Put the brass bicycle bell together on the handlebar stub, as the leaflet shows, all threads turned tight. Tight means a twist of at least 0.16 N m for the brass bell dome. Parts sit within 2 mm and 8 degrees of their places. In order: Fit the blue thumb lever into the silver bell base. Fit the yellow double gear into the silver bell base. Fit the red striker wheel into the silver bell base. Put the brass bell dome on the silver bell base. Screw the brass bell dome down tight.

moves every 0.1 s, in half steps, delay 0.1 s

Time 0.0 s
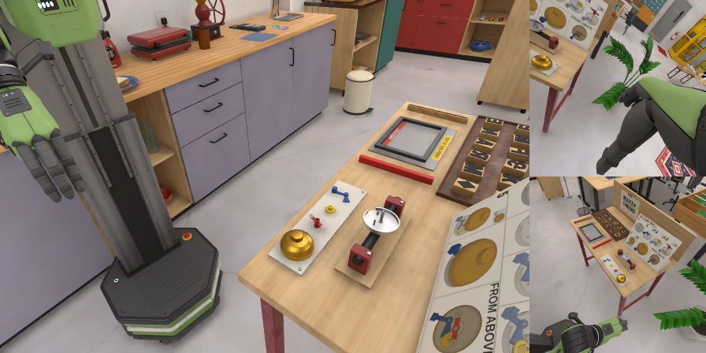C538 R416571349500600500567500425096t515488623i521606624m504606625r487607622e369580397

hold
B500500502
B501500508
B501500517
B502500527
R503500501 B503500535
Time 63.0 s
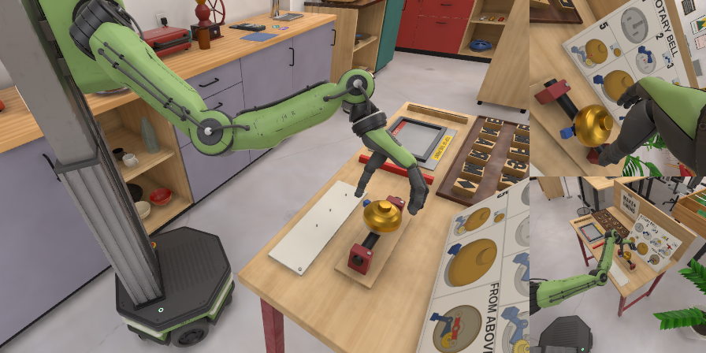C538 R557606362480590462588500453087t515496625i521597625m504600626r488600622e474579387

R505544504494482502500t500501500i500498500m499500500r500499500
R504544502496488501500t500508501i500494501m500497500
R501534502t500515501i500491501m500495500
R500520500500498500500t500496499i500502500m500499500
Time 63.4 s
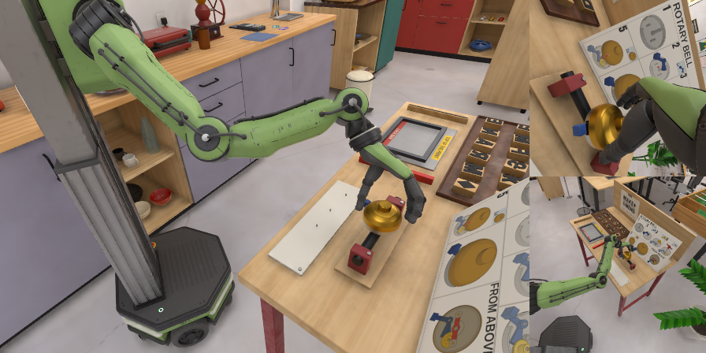C538 R558615362483588456593500464080t515501626i521594626m504598626r488598622e471582387

Rt500493498m500500499r500499500
R501504502t501492498i500506499m500501500
Rt500497499
Rt500502500i500500499m500498500r500498500
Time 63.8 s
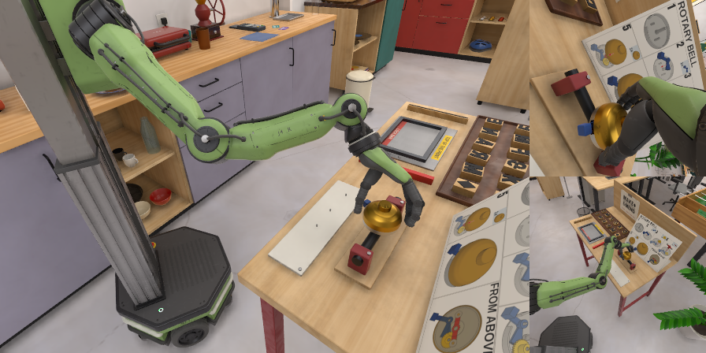C538 R558617362483588456593500464085t515497624i521597626m504597625r488598621e470583387

Rt500507500i500496500m500495500r500495500
Ri500495500r500495500
Rt500506500i500494500m500495500r500495500
Rt500506500i500495500m500495500r500495500
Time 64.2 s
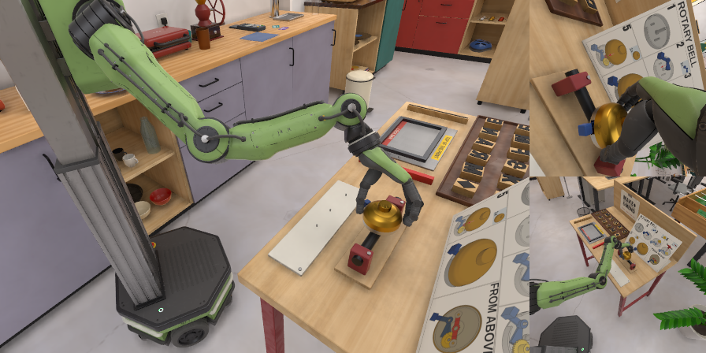C538 R558617362483588456593500464076t515502624i521593625m504593625r488593621e470583387

Rt500501500i500495500m500495500r500495500
Ri500499500m500495500r500495500
Rt500504500i500498500m500499500r500496500
Rt500516501i500493501m500498500
Rt501526498i500487500m500495499
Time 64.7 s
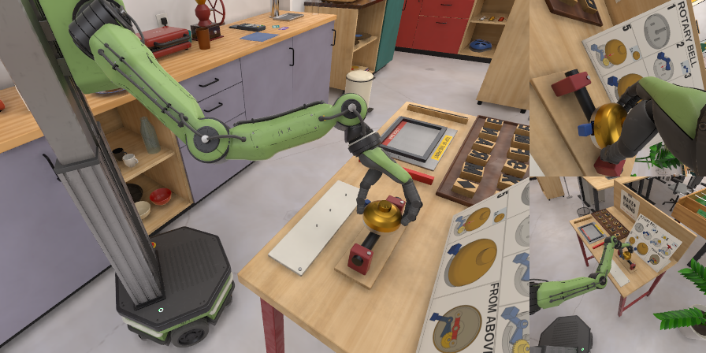C538 R558617362483588456593500464072t515502624i521590625m504589625r488586621e470583387

Rt501530497i500484500m500493499
R502500499503506498500t501528497m500492499
R503500498508514497500i499483499r500499500
R502498496512520496500
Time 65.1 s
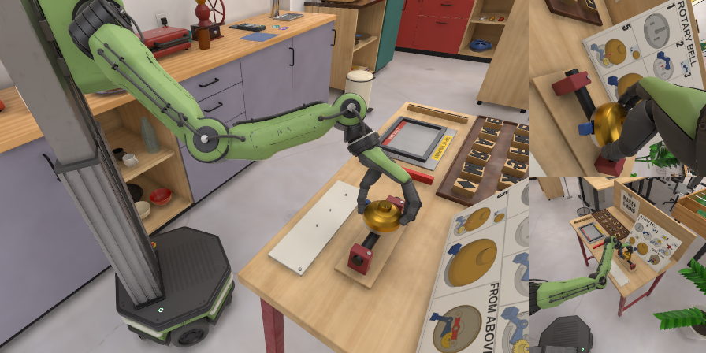C538 R558617362483589457593499463068t515506624i521590625m504589625r488585621e471583387

R502498496514526495500t503528497
R501498494516530491500
R501498494516532491500
R498498494514532492500t507528497
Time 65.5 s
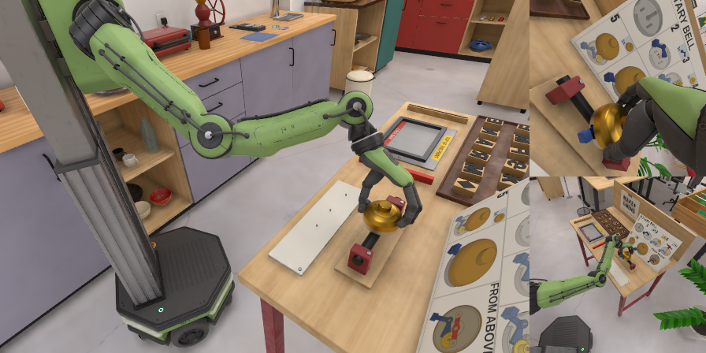C538 R558617362481593468586499448068t512505624i522589625m503588625r488584621e473581388

R498498494514530492500
R499496496510526493500t512528497
R499496498508520494500
R499496498505514496500t516529498i497485500
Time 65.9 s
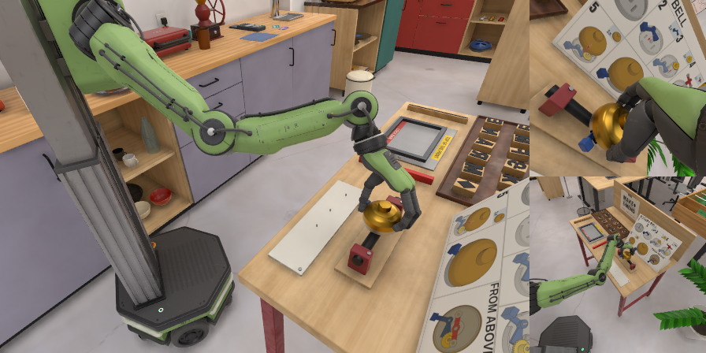C538 R558617362482596479575499434067t507505624i523588625m504588625r488584621e475580389

Rt518529497
Rt520529497i496485500
hold
Rt520530497
hold
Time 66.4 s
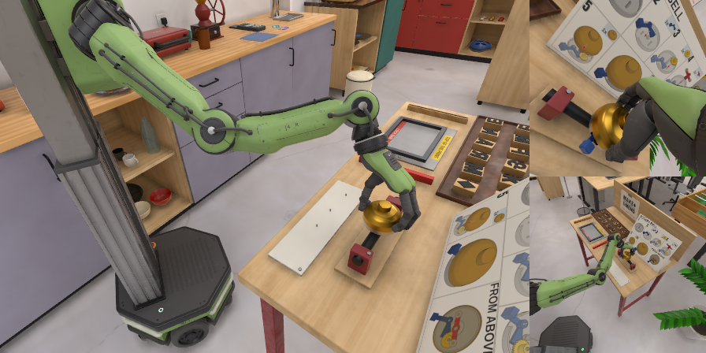C538 R558617362483597481572500431068t509505624i522589625m504588625r488584621e475579389

R503502500500500500500t520530497
hold
hold
hold
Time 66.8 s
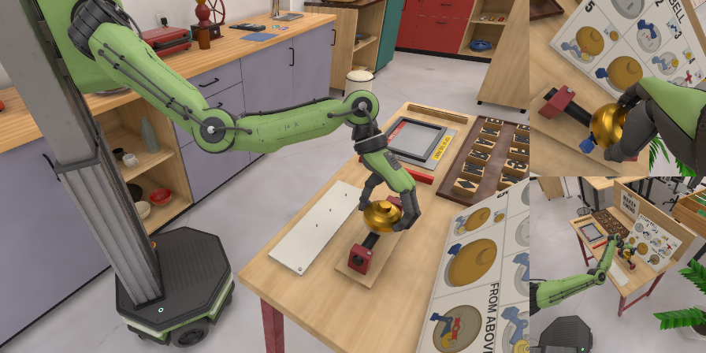C538 R558617362483597481574500432068t510504624i521588625m503588625r488584621e475579390

hold
R500498500502506499500t510515500i498492500m500497500
R499496498502508499500t499500500i501500500m501500500
Rt500498500i500501500m500501500r500502500
Rt501498500i500503500m500503500r500503500
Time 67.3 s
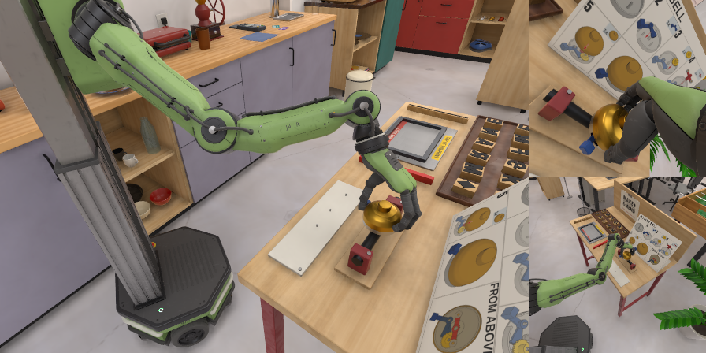C538 R559617362482597482572500431071t509502624i521589626m504588625r488584621e475579390

Rt502498500i500505500m500504500r500505500
R496492498499502498500t503494500i500508500m500509500r500512500
R495472494498502497500t504492500i500509500m500510500r500512500
R493448488494502495500r500510500
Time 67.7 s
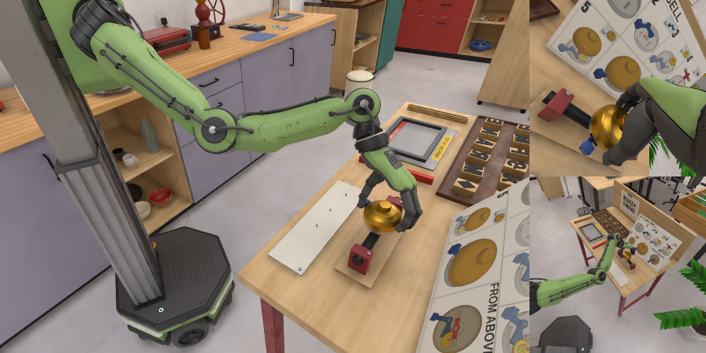C538 R558616362483597482571499430083t511497624i521596626m503595625r488594622e475579389

R481424479486502491500t503498501
R469414473477498487500
R461420482472494483500
R458432497471490482500
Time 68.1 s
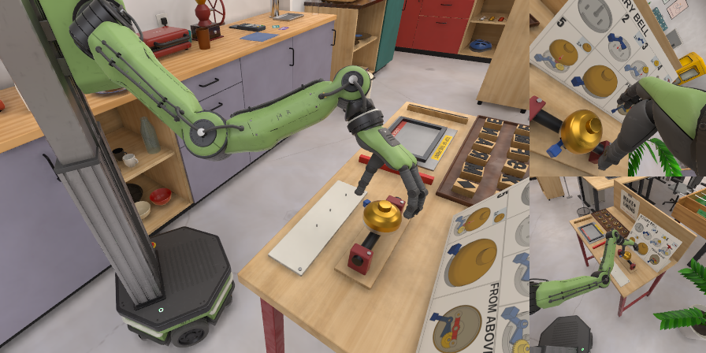C538 R555602358489595472571488430092t514493624i521601626m503600625r488600622e471578382

R455444514472486483500
R455454530472480486500
R452466546476476488500m501500500
R450476556477474490500
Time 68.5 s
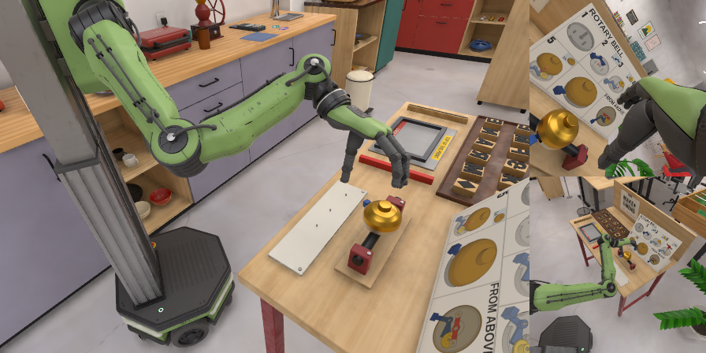C538 R546589360506587451575463445092t514494625i521601626m503600625r488600622e460576369

R452486559482474493500
R456494558488474497500
R464502552492478499500
R470504540496484501500
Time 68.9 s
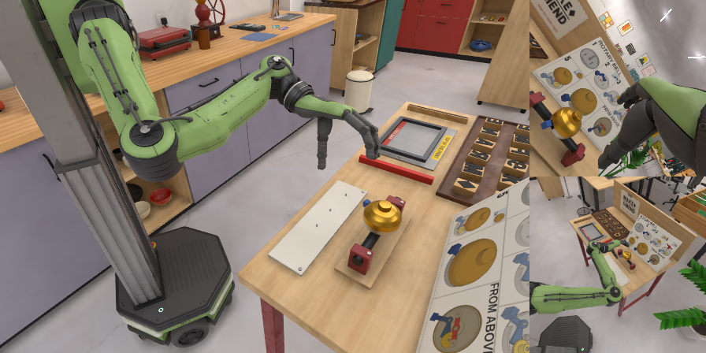C538 R536586371521580443582454465091t514494625i521601626m504600625r488600622e451569359

R484504522498492501500
R494502509
hold
hold
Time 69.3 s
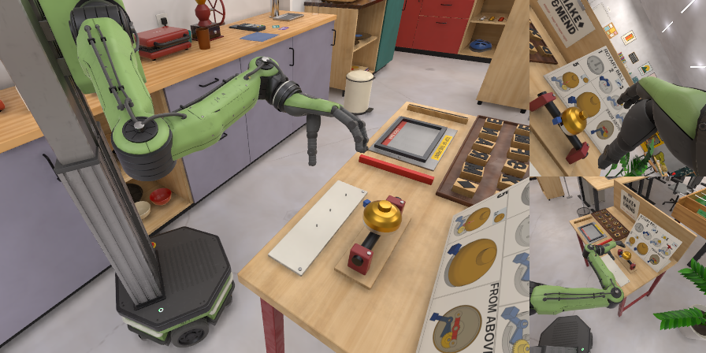C538 R534586375523579443583454470091t514494625i521601626m504600625r488600622e449567357

hold
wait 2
R499500498
hold
hold
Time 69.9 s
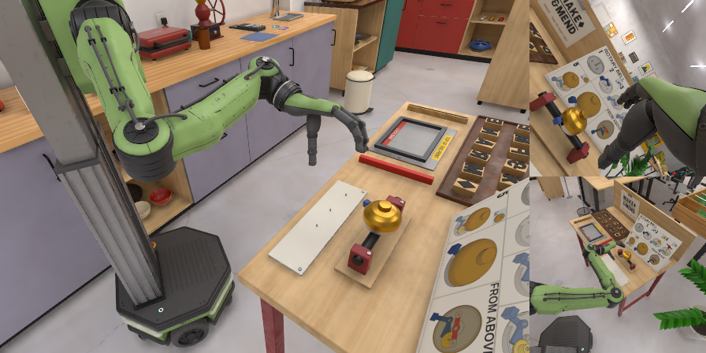C538 R534586375523579443583454470091t514494625i521601626m504600625r488600622e449567357

hold
hold
hold
hold
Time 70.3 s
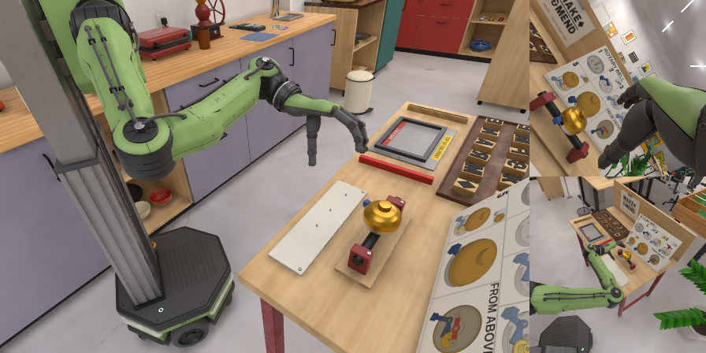C538 R533586375523579443583454470091t514494625i521601626m504600625r488600622e449567357

hold
hold
hold
hold
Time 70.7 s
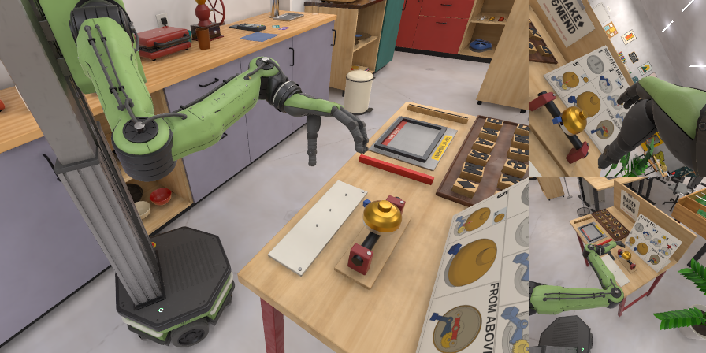C538 R533586375523579443583454470091t514494625i521601626m504600625r488600622e449567357

done
